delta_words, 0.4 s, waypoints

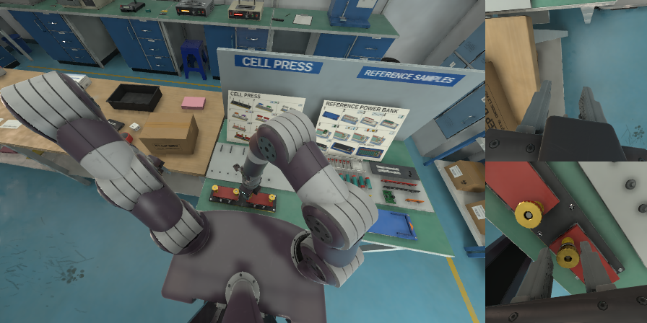R 34 724 272, 0 100 0, 62 0 78, 37. L -349 650 322, 12 98 13, -39 17 -91, 39. Base. Camera 1639, 0 85 53, 100 0 0

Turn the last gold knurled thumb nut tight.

R right 1 ccw 42 L right 1 B500500500
